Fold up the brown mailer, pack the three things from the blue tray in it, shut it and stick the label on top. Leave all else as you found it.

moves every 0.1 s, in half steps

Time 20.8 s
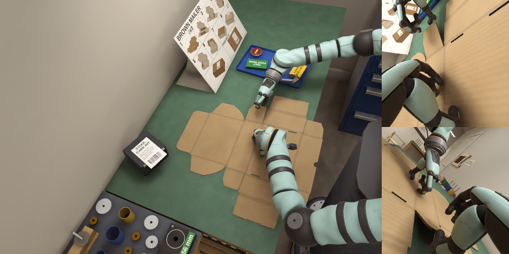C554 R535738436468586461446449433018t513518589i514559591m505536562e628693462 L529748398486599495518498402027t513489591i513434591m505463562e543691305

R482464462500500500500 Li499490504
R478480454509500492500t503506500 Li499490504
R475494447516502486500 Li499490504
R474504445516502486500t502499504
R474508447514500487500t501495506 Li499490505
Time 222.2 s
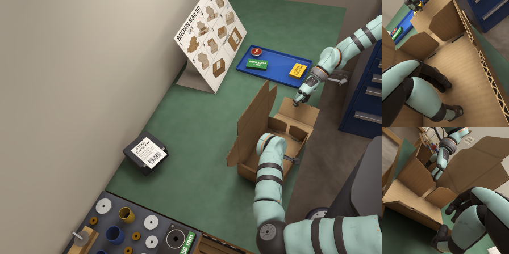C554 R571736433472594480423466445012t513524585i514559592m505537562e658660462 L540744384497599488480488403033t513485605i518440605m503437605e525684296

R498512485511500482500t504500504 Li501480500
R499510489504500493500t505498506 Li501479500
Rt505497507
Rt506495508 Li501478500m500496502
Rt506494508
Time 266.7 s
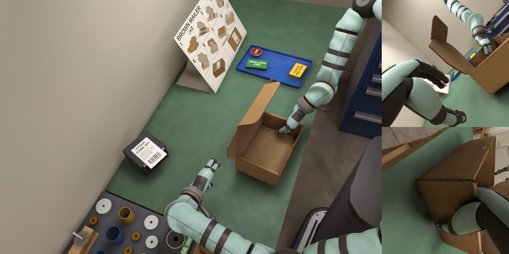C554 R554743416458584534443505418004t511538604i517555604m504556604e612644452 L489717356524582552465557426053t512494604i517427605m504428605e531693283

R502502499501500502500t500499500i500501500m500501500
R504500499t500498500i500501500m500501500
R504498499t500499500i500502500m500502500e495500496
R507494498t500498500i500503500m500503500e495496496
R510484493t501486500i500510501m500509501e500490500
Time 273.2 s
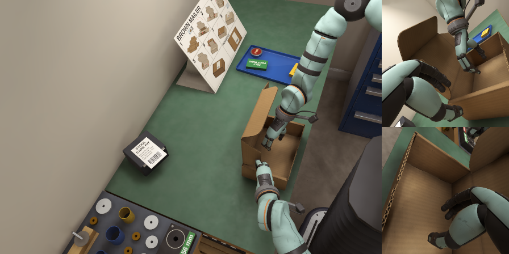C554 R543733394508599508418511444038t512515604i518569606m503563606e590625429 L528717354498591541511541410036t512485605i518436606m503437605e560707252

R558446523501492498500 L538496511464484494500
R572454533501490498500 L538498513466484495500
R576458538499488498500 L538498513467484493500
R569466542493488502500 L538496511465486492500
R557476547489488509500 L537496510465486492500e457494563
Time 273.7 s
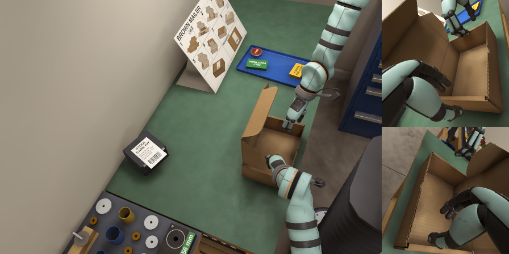C554 R561720403507600507424510436036t512515604i518563605m503563605e606614441 L538718356501600509527509404036t512485605i518436606m503437605e549706263

R544488556483488516500 L537498510465484492500
R534496562478488521500 L535498510468486495500
R530500565477488523500 L521498506480492498500
R526502563476490524500
R524502563474490524500
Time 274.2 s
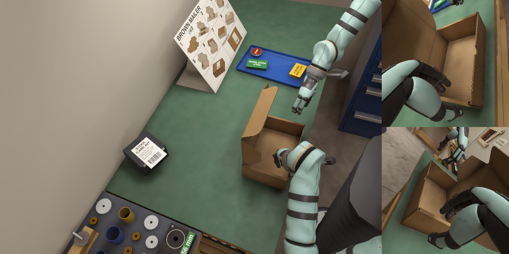C554 R569719419488598487432482429036t512515604i518563605m503563605e635628460 L544718358505599487536486408036t512485605i518436606m503437605e542703276

R522500562474488524500e579570522 Le500500500
R510498561477488523500 L501498496
R493498560479490521500
R467498551483490516500
R442496542487490511500
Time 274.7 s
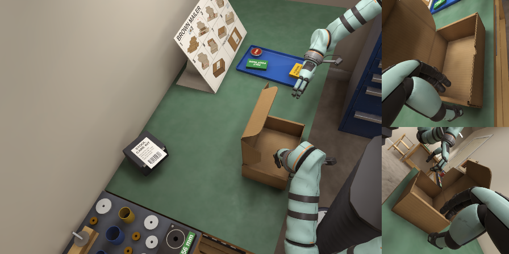C554 R568719435472589464446455429036t512515604i518563605m503563605e644643463 L544718357505599487536486408036t512485605i518436606m503437605e542703276

R424492541489490509500
R413488542489490509500
R412490539490490507500
R417492537492490506500
R442492521495494505500
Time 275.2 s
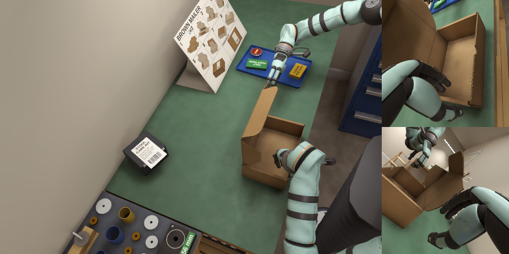C554 R546717447470583452457444429036t512515604i518563605m503563605e620658455 L544718357505599487536486408036t512485605i518436606m503437605e542703276

R476494504
hold
hold
hold
R501496496
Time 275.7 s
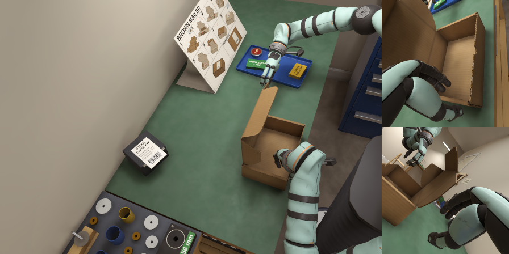C554 R543717448470582451458442430036t512515604i518563605m503563605e616660452 L544718357505599487536487408036t512485605i518436606m503437605e542704275

hold
L499498496
hold
hold
R499500489 L502502538500496500500
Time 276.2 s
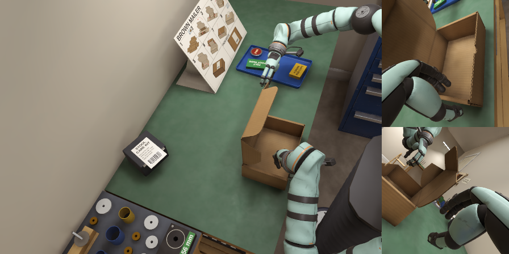C554 R542717448470582451458443430036t512515604i518563605m503563605e616660453 L544718357505599487536486408036t512485605i518436606m503437605e542703275

R495504482 L501510577500492500500
R493508481 L500516589500492500500
R493508481 L500522581500492500500
R493506481 L502544559
R495504480 L502566536
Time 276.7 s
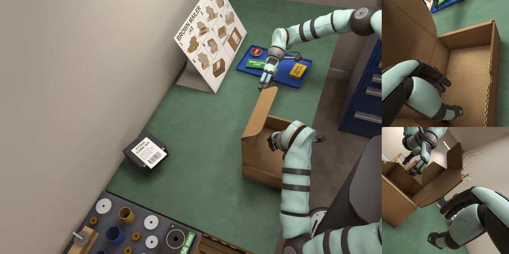C554 R540719444470582451458442430036t512515604i518563605m503563605e615661452 L543723376506599487542485410036t512485605i518436606m503437605e543705294

R496504476 L502576521
R496502476 L502578513
R498502479 L500564506
R500504479 L500544500
R506504479500502500500 L502530499
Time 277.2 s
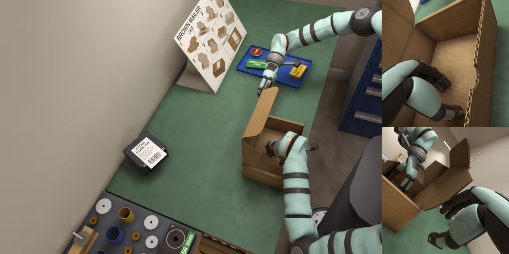C554 R539721439470582451458443430036t512515604i518563605m503563605e615661452 L544742382506599487542486410036t512485605i518436606m503437605e548709293

R514502479499506502500 L502518499
R531496471497516503500e552478529 L501514496i500499500
R545492465495526503500 L502514494
R546488455495530503500 Li500497501m501499501
R538484446497530503500 Lm501498501
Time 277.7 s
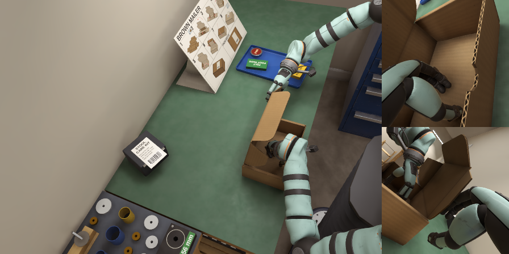C554 R547721430459580456447440440035t512515604i517561605m503563605e632656460 L544745382505599489542488410033t512485605i518440604m503439604e548709293

R526480439497528503500 Li500495501
R511480432497526503500i501503500 Li500493501m500495501
R494484432498524501500i501505501 Li500491502
R481488436499524502500i502506501 Li500491502m500494502
R466492445499524502500i501503501 Li501490502
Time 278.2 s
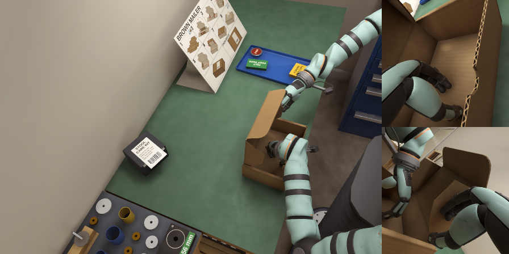C554 R549718415448579467435438456034t512515604i518564605m503560604e646663461 L544744382505599489542488410033t512485605i517441605m504438604e548709293

R452496457500524500500i500499500m501504501 Li501489502
R448498477500518500500 Lm500495502
R456500494499510502500m500504501 Li500489501
R494498500499500502500m500504501 Li500488501m499495502
R534498505500490500500
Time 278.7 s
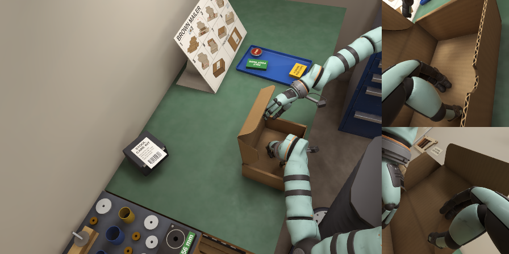C554 R541717409444578473430438465036t512515604i518563606m504564605e645676457 L544744382505599489542488410034t512485605i518440605m504438605e548709293

R548498520500482500500 Li500487501m499494502
R545498538500476500500 Li501486501
R533502553500476500500 Li501486501
R522502560501478498500 Li501485501
R524496563501484498500m500499500
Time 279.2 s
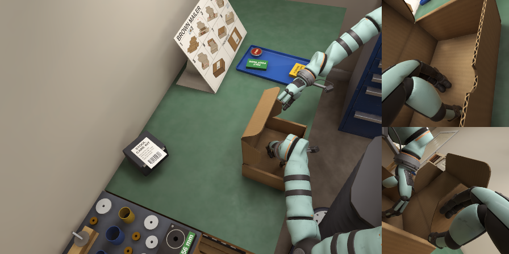C554 R552718420450578463438438452036t512515604i518563606m504565606e644658462 L544744382505599489542488410034t512485605i518440605m504437605e548709293

R525490559501490498500m500498499 Li501484501m499494502
R515492535
R503496511 Li501484500
hold
Li501487500
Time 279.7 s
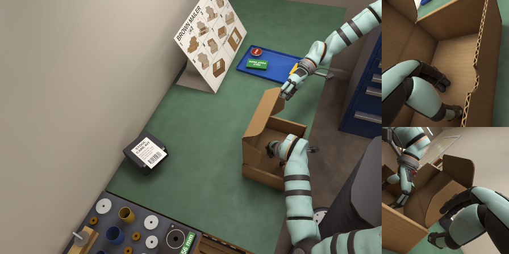C554 R555717428452579461440438449035t512515604i518563606m504563605e646653463 L544744382505599489542488410037t512485605i518434605m503436606e548709292

hold
Li501490500
Li501491500
hold
Li501492501
Li501493501
R498498499 Lm500495501
Li501494501
R500500494505496497500t500501500i500499500 L501500498
R505502481517490492500t501507499i500494499m500498500 L501474496496500499500i501495501m500496501
R509502469526488489500t500502500i500498500 L501448498500500500500
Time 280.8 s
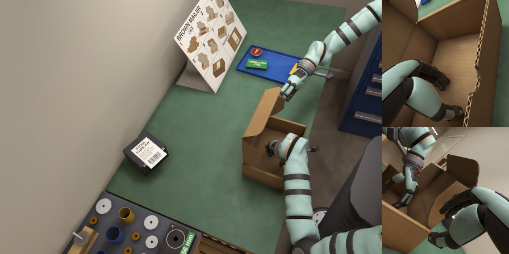C554 R556717426455582464441443443033t513517604i518561605m504563605e644651463 L544742382506599489542487410042t512485605i519429606m503432606e548709293

R512502466529486487500t500505499i500496499 L501434496i499505499m500503499
R512502464529486487500t501512497i499492498m500495499 L503436490502504501500i499507499m500504499
R512502464530486490500t500499500i500501500m500499500 L502446480500512500500m500504499
R512504466530486490500t500496501 L500458471498522499500i500503500
R510506465529486487500 L498466464498530499500
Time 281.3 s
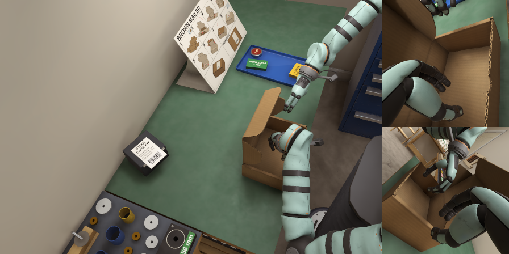C554 R559719418468593484445467423025t513521603i518559605m504560605e637639462 L544727379504599489533488407036t512485605i518436605m503436605e543705292

R510506465529486487500 L497472458498532499500i500501500
R510504465529486487500 L496472455498534499500
R511508468527486487500 L498472456498534499500e480482467
R511514470524488488500 L497472458498534499500
R508522477519492493500 L499478468498526499500
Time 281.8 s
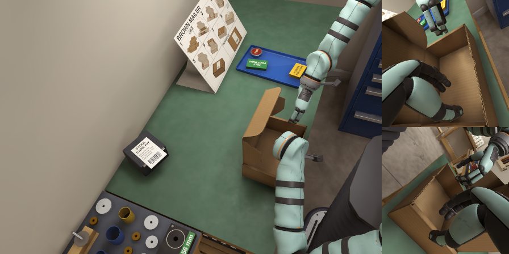C554 R562723410479598505453495412029t513519604i518560605m504561605e621626455 L543720367500599487502487401036t512485605i518437605m503437605e537700282

R505530489511496497500 L500488485
R504540495505498497500 L503496497500502500500
R502546499
R502536501
R502516499
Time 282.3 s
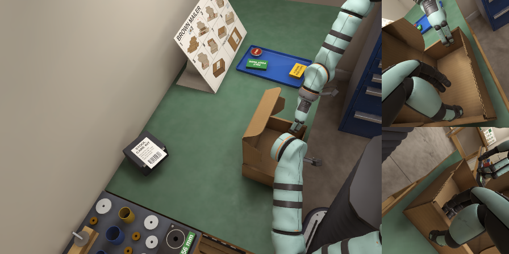C554 R563734409481598510455500411029t513519604i518560605m504561605e615633453 L543719365499599487497487401036t512485605i518437605m503437605e536699281

hold
R501496498
hold
Rt500505500i500496500m500496500
hold
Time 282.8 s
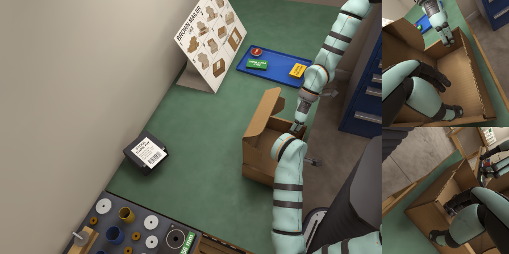C554 R563734409481598510455500411028t513519604i518560605m504560605e615633454 L543719365499599487497487401036t512485605i518437605m503437605e536699281

Ri500496500m500496500
Rt500503500i500496500m500496500
Rt500503500i500496500m500496500
Ri500496500m500496500
Rt500503500i500496500m500496500
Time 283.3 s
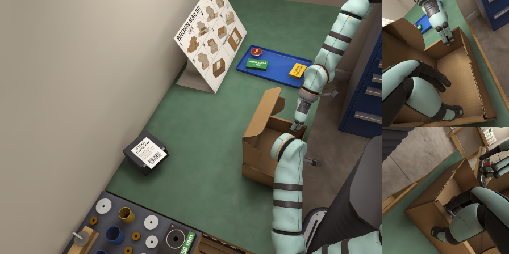C554 R563734409481598510455500411015t513525604i518553605m504553605e615633454 L543719365499599487497487401036t512485605i518437605m503437605e536699281

Rt500503500i500496500m500496500
Rt500503500i500495500m500496500
Rt499504500i500495500m500496500
Ri500495500m500496500
Rt499500500i500499500m500499500
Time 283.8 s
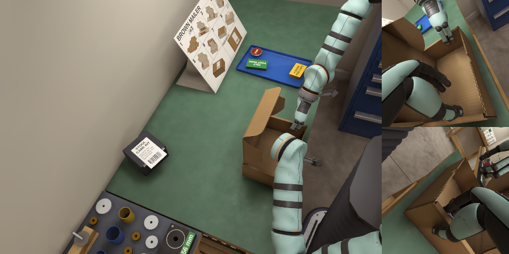C554 R563734409481598510455500411008t513528605i518548606m504548605e615633454 L543719365499599487497487401036t512485605i518437605m503437605e536699281

R502498499t501507498i499495498m500499499
Rt502515495i499491496m500497498
Rt502519492i499488494m500495497
Rt502518493i499489495
R500496508t502518493i499488495m500494498
